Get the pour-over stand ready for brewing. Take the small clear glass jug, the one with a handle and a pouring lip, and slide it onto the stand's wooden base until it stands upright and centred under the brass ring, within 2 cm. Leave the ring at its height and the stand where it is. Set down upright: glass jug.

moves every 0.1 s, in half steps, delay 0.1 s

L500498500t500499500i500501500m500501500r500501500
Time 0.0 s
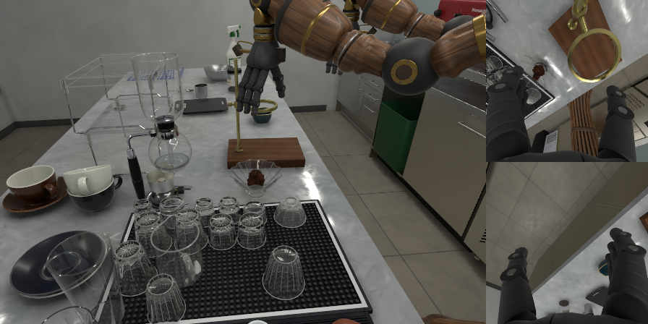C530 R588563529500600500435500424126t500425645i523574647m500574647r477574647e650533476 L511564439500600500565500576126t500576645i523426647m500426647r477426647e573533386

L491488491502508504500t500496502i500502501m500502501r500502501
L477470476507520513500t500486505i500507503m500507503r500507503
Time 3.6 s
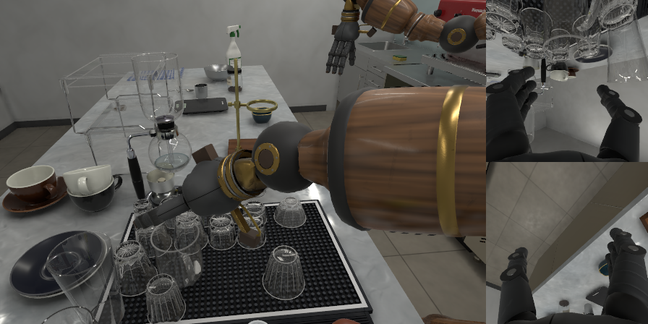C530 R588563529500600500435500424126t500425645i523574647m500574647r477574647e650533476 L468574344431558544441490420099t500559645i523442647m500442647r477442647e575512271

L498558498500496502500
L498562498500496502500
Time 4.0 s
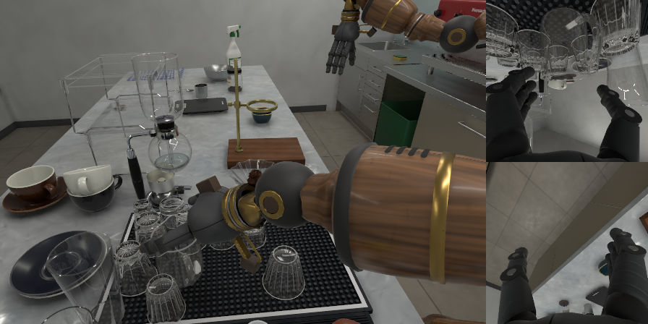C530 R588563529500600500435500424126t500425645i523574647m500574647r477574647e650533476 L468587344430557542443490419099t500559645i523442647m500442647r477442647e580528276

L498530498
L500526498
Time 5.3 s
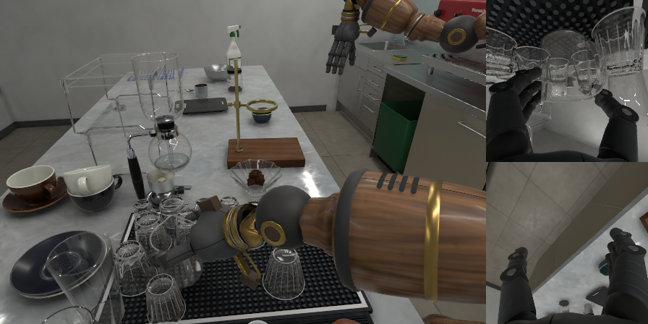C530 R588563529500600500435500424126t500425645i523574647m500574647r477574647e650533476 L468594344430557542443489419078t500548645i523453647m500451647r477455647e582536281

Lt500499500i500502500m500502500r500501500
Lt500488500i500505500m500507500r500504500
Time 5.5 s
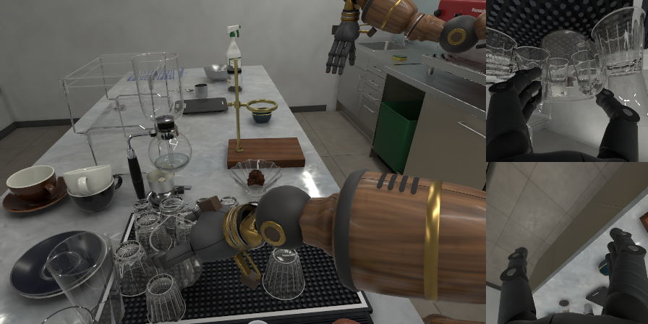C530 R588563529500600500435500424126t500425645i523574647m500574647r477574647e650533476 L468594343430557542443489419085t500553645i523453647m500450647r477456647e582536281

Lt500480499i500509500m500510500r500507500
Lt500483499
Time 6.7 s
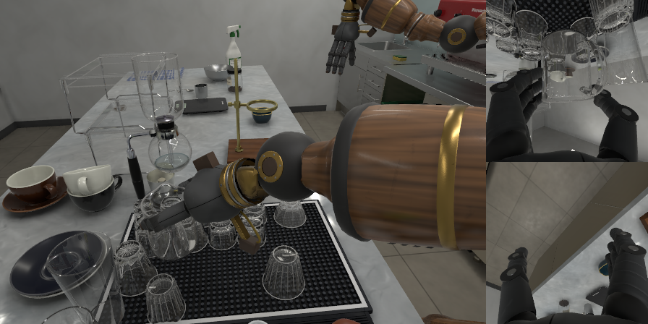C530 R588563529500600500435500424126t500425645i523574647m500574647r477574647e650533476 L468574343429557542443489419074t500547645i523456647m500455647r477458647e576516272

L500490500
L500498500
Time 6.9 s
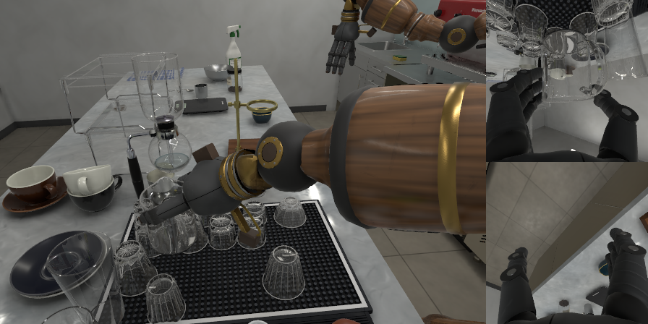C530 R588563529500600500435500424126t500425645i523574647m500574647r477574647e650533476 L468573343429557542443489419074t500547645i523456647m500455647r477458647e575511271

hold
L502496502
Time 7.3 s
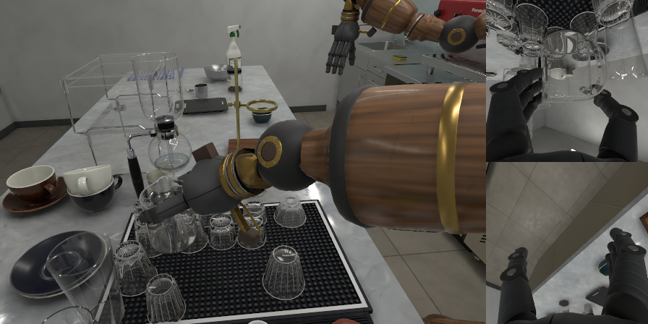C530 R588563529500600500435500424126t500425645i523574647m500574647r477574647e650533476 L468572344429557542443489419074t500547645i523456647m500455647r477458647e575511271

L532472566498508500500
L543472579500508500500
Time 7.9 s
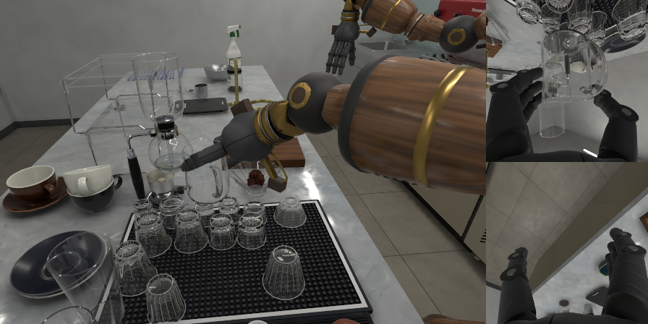C530 R588563529500600500435500424126t500425645i523574647m500574647r477574647e650533476 L483565369434557548435489425074t500547645i523456647m500455647r477458647e576520275

L573500575500508500500
L575502575500508500500
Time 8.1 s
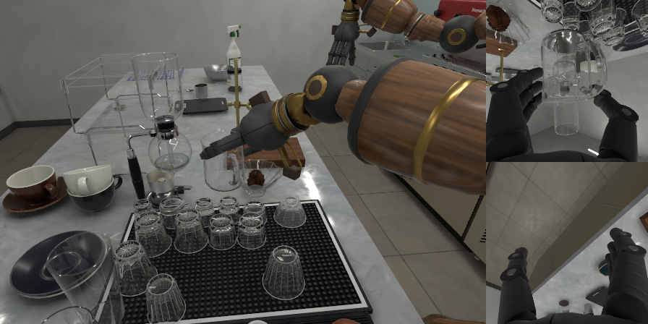C530 R588563529500600500435500424126t500425645i523574647m500574647r477574647e650533476 L491565377435557551433489427074t500547645i523456647m500455647r477458647e578528278

L577502573500508500500
L578504569500508500500
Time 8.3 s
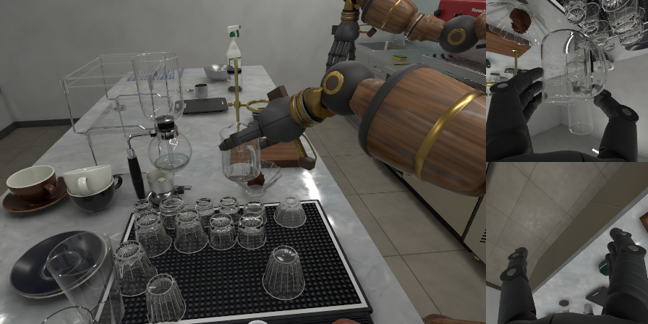C530 R588563529500600500435500424126t500425645i523574647m500574647r477574647e650533476 L499565386437557553431489429074t500547645i523456647m500455647r477458647e582538283

L580506567502508500500
L580506567502508500500
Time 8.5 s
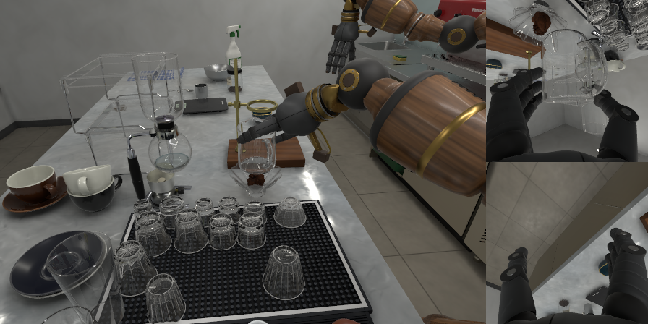C530 R588563529500600500435500424126t500425645i523574647m500574647r477574647e650533476 L508566394438557554429488431074t500547645i523456647m500455647r477458647e588548290

L580508567500506500500
L580510569500506498500
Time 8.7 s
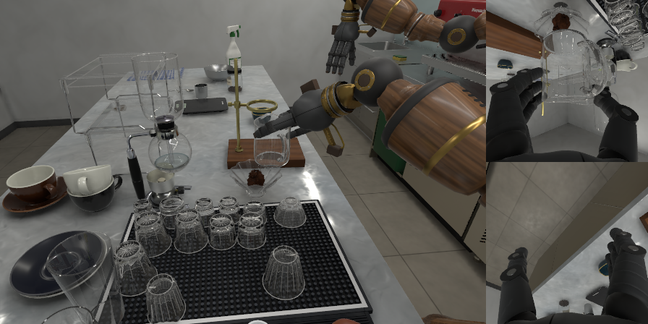C530 R588563529500600500435500424126t500425645i523574647m500574647r477574647e650533476 L516567401440557556427489433074t500547645i523456647m500455647r477458647e595558298

L574514569500506498500
L566518568500506500500
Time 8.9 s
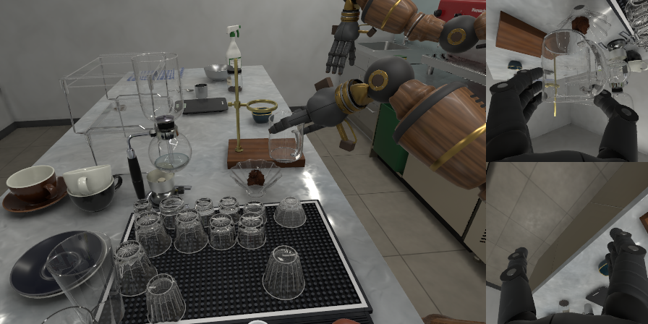C530 R588563529500600500435500424126t500425645i523574647m500574647r477574647e650533476 L525569409441557557425489434074t500547645i523456647m500455647r477458647e606567310

L551528574
L535540580500502498500
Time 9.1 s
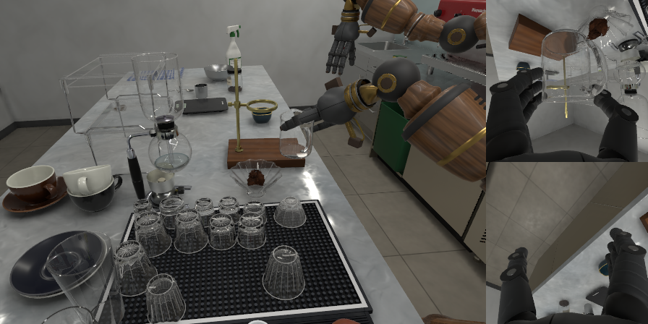C530 R588563529500600500435500424126t500425645i523574647m500574647r477574647e650533476 L532571417442557558424489436074t500547645i523456647m500455647r477458647e617573323

L505546582
L475546583498500498500
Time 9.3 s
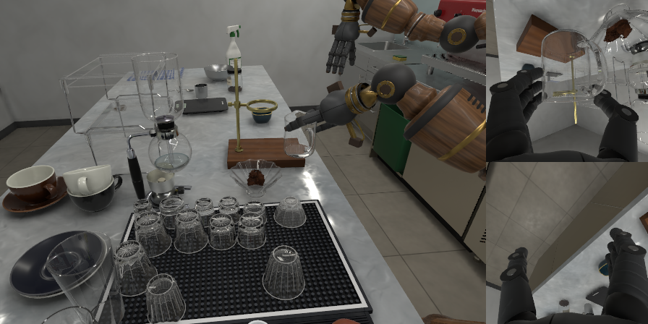C530 R588563529500600500435500424126t500425645i523574647m500574647r477574647e650533476 L534576426443557559424489436074t500547645i523456647m500455647r477458647e627575337

L453542577498498498500
L441540568500498500500
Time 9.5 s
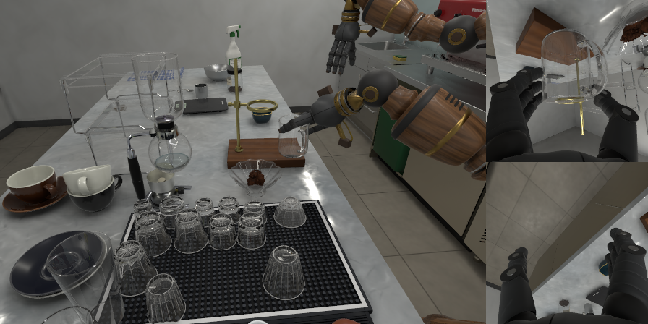C530 R588563529500600500435500424126t500425645i523574647m500574647r477574647e650533476 L530581435443558558424489436074t500547645i523456647m500455647r477458647e628574348

L444534556
L453522545502498500500
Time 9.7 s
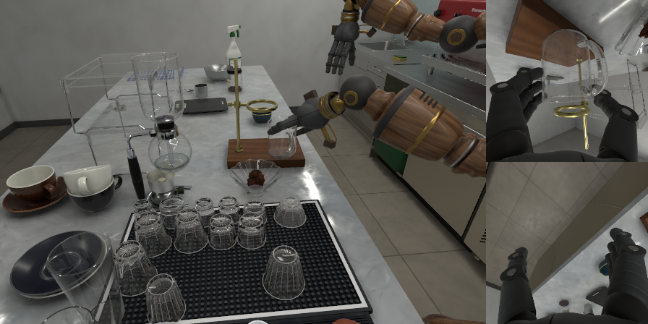C530 R588563529500600500435500424126t500425645i523574647m500574647r477574647e650533476 L524586443443558557424489436074t500547645i523456647m500455647r477458647e622573354

R502498498 L459512537
L464506532502498502500
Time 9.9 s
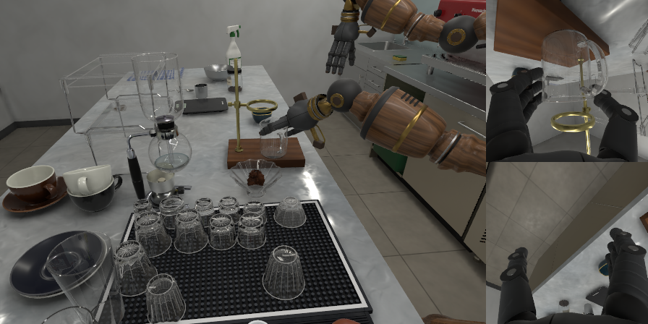C530 R588563529500600500435500424126t500425645i523574647m500574647r477574647e650533476 L519588448442558557425489435074t500547645i523456647m500455647r477458647e618571358

L468504526
L475506520
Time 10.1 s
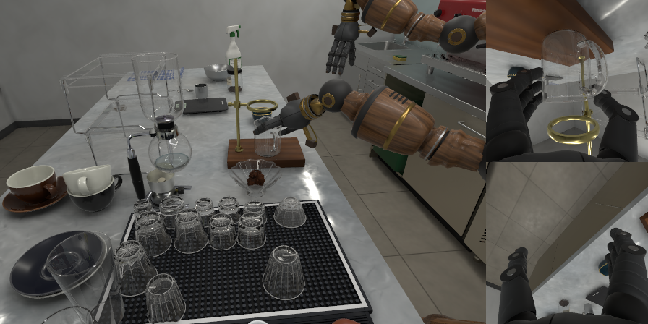C530 R588563529500600500435500424126t500425645i523574647m500574647r477574647e650533476 L515589451441557557425489435074t500547645i523456647m500455647r477458647e614570361

L485504513
hold
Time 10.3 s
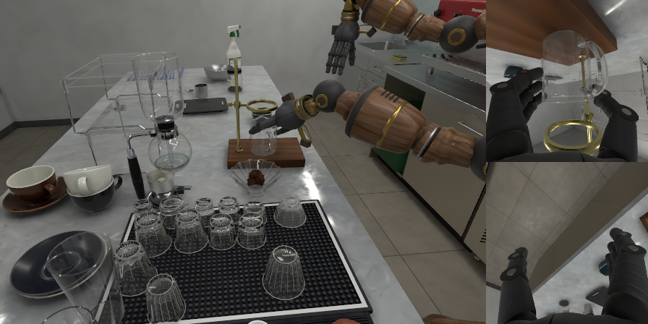C530 R588563529500600500435500424126t500425645i523574647m500574647r477574647e650533476 L512589454441557557425489435074t500547645i523456647m500455647r477458647e611568364

L500502498
hold
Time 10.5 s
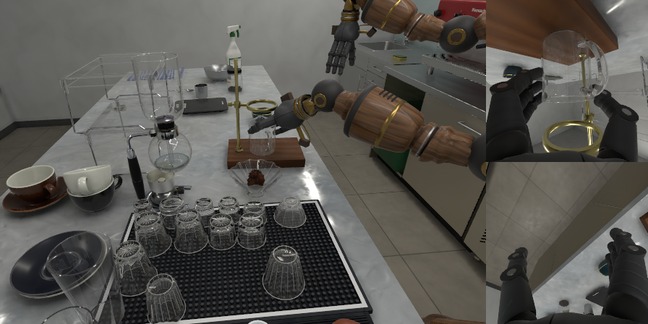C530 R588563529500600500435500424126t500425645i523574647m500574647r477574647e650533476 L512589454441557557425489435074t500547645i523456647m500455647r477458647e610568364

Lt500485499i500508500m500507500r500508500
Lt500494500i500503500m500503500r500503500
Lt500501500i500499500m500499500r500499500
Lt500502500i500498500m500498500r500498500
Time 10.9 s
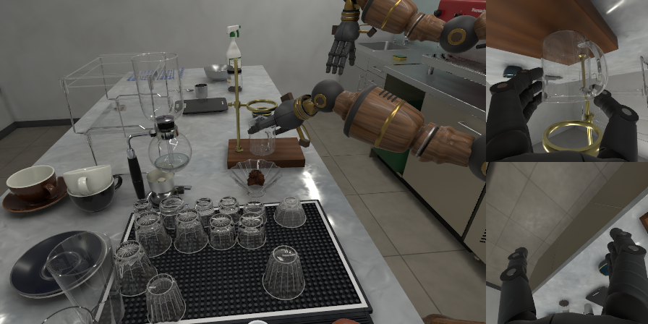C530 R588563529500600500435500424126t500425645i523574647m500574647r477574647e650533476 L512590454441557557425489435076t500548645i523455647m500454647r477457647e610568364

Lt500503500i500497500m500497500r500497500
Lt500504500i500496500m500496500r500496500
Lt500510500i500490500m500490500r500488500
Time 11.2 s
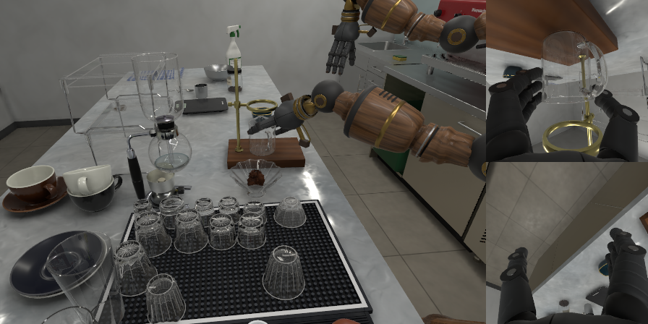C530 R588563529500600500435500424126t500425645i523574647m500574647r477574647e650533476 L512590454441557557425489435079t500549645i523454647m500452647r477456647e610568364

Lt500508500m500492500
Li500493500
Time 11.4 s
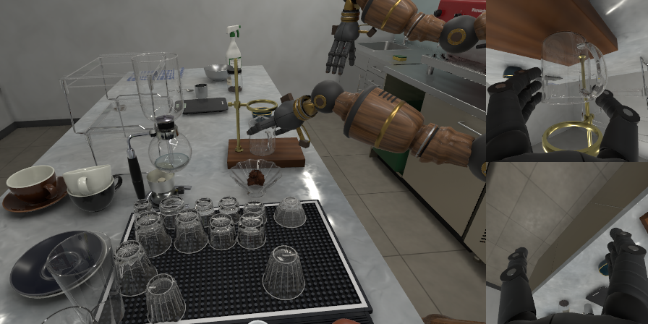C530 R588563529500600500435500424126t500425645i523574647m500574647r477574647e650533476 L512590454441557557425489435085t500552645i523450647m500449647r477452647e610568364

hold
hold
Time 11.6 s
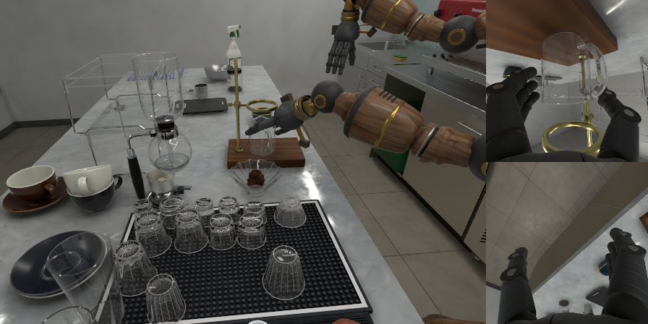C530 R588563529500600500435500424126t500425645i523574647m500574647r477574647e650533476 L512590454441557557425489435095t500557645i523445647m500444647r477445647e610568364

hold
hold
L507492492
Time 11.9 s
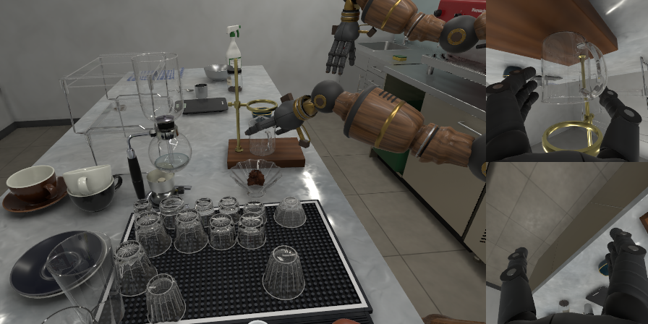C530 R588563529500600500435500424126t500425645i523574647m500574647r477574647e650533476 L512590454441557557425489435096t500557645i523444647m500444647r477444647e610568364

L511484485
L516480477500502500500
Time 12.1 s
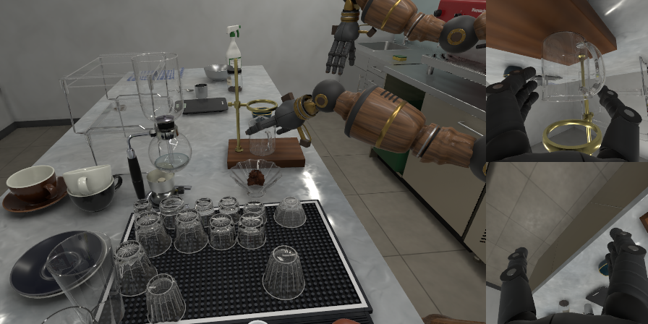C530 R588563529500600500435500424126t500425645i523574647m500574647r477574647e650533476 L513589453441557557425489435096t500558645i523444647m500444647r477444647e610568363

L516476473
L520470465500502500500
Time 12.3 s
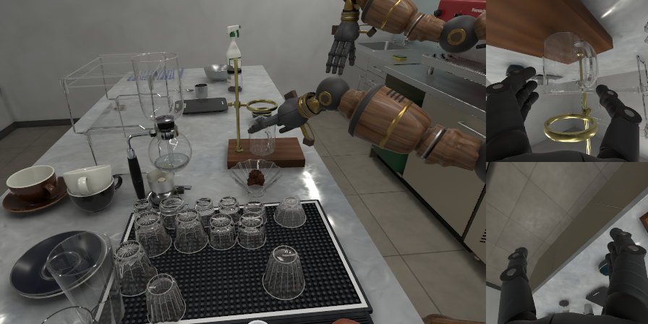C530 R588563529500600500435500424126t500425645i523574647m500574647r477574647e650533476 L515587450442557558425489435096t500558645i523444647m500444647r477444647e612569362

L527462458500504500500
L533458450500504500500
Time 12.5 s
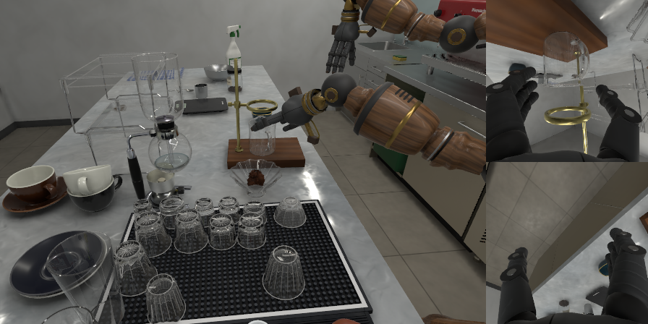C530 R588563529500600500435500424126t500425645i523574647m500574647r477574647e650533476 L517583446442557558424489436096t500558645i523444647m500444647r477444647e613570359

L533456448500504498500
L527462456500504498500
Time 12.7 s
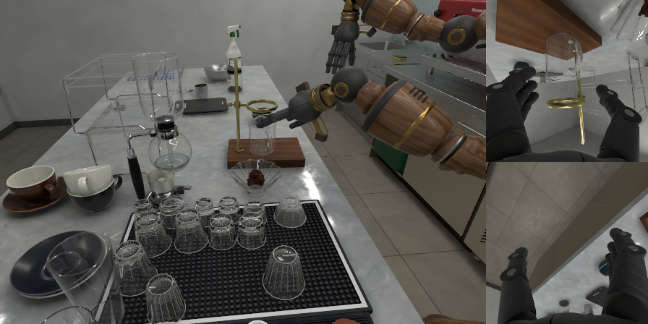C530 R588563529500600500435500424126t500425645i523574647m500574647r477574647e650533476 L521578440443557559423489437096t500558645i523444647m500444647r477444647e616572354

L522472467
L513484481500502500500
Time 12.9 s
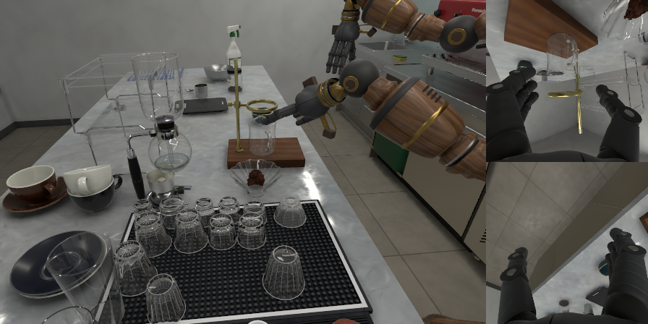C530 R588563529500600500435500424126t500425645i523574647m500574647r477574647e650533476 L524574436444557560422489438096t500558645i523444647m500444647r477444647e616573350

hold
hold
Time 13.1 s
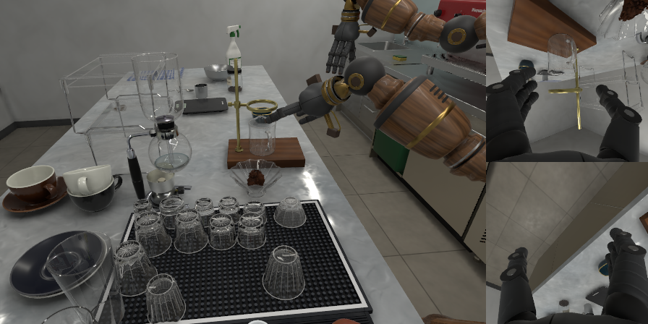C530 R588563529500600500435500424126t500425645i523574647m500574647r477574647e650533476 L525573434445557560422489439096t500558645i523444647m500444647r477444647e617573347

hold
hold
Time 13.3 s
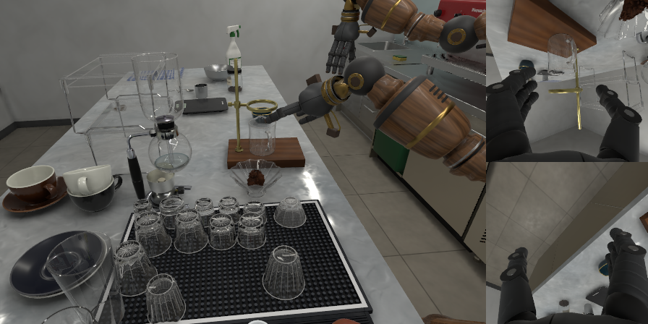C530 R588563529500600500435500424126t500425645i523574647m500574647r477574647e650533476 L525573434445558560422489439096t500558645i523444647m500444647r477444647e617573347

L500498498
hold
hold
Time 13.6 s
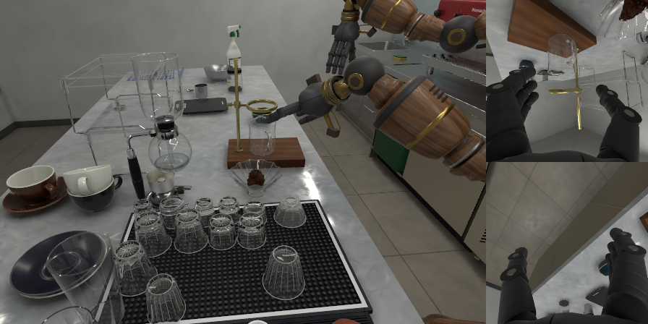C530 R588563529500600500435500424126t500425645i523574647m500574647r477574647e650533476 L525573434445558560422489439096t500558645i523444647m500444647r477444647e617573347

hold
hold
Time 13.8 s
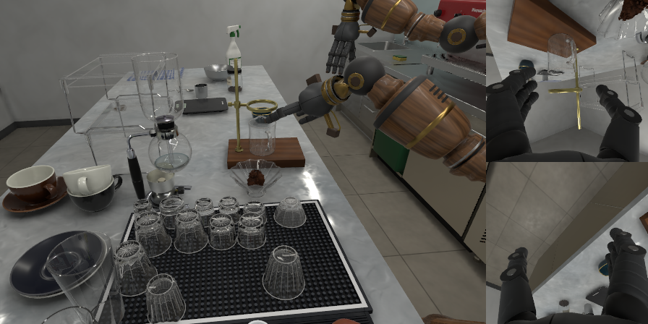C530 R588563529500600500435500424126t500425645i523574647m500574647r477574647e650533476 L525573434445558560422489439096t500558645i523444647m500444647r477444647e617573347

hold
hold
